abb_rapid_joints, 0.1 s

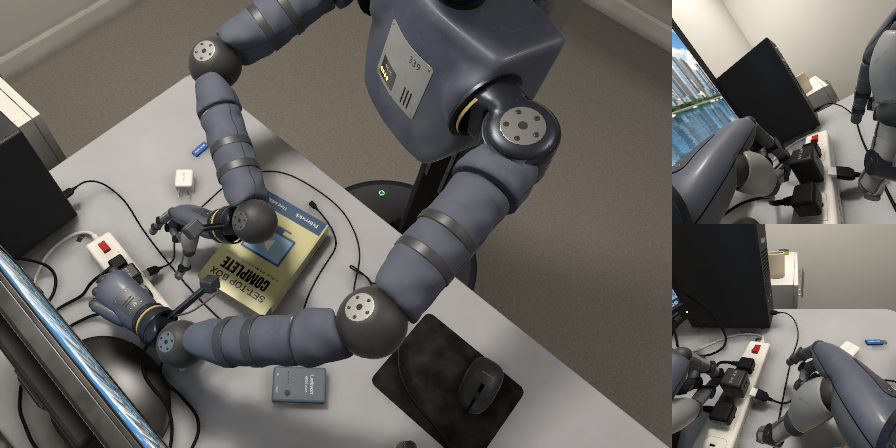R joints 68 0 -94 82 26 -112 172, 577 10 68, 61 8 -79, 14 -99 0, 62, tips 17 -5 124, 14 101 125, 6 44 74, -10 40 66, -21 39 60. L joints 79 26 -113 58 18 30 72, 677 35 65, 18 -54 -82, -44 71 -56, 0, tips 10 -44 121, 20 -50 125, 6 -43 68, -10 -42 61, -22 -41 55. Torso joints 621. Base. Camera 565 522 1028, -27 -40 -88, -89 45 7
T_ROB_R: MoveAbsJ [68.2,0.4,-94.1,81.5,25.9,-112.2,172.1], vmax, fine, tool0;
T_ROB_R: g_MoveTo 62.1;
T_ROB_R: Set_thumb [17.5,-4.9,124.0];
T_ROB_R: Set_index [14.5,100.6,124.8];
T_ROB_R: Set_middle [5.7,43.7,74.3];
T_ROB_R: Set_ring [-9.6,40.0,65.8];
T_ROB_R: Set_little [-21.2,38.9,59.5];
T_ROB_L: MoveAbsJ [78.7,25.6,-112.7,58.0,17.9,30.2,71.6], vmax, fine, tool0;
T_ROB_L: g_MoveTo 0.0;
T_ROB_L: Set_thumb [10.5,-44.2,121.3];
T_ROB_L: Set_index [19.6,-50.2,125.3];
T_ROB_L: Set_middle [6.3,-43.5,67.9];
T_ROB_L: Set_ring [-10.4,-41.5,60.5];
T_ROB_L: Set_little [-21.5,-40.5,55.0];
Set_torso [621.1];
Set_base [0.0,0.0,0.0];

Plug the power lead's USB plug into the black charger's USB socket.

T_ROB_R: g_MoveTo 71.5;
T_ROB_R: Set_thumb [15.6,-11.7,122.9];
T_ROB_R: Set_index [14.9,105.7,124.3];
T_ROB_R: Set_middle [5.7,43.7,74.4];
T_ROB_R: Set_ring [-9.7,40.6,65.2];
T_ROB_R: Set_little [-21.0,38.9,59.6];
T_ROB_L: MoveAbsJ [78.7,25.6,-112.7,58.1,17.9,30.1,71.5], vmax, fine, tool0;
T_ROB_L: Set_thumb [13.3,-45.4,121.3];
T_ROB_L: Set_index [20.1,-49.1,125.1];
T_ROB_L: Set_middle [6.3,-43.5,68.7];
T_ROB_L: Set_ring [-10.5,-41.7,60.4];
T_ROB_L: Set_little [-21.1,-40.6,55.0];
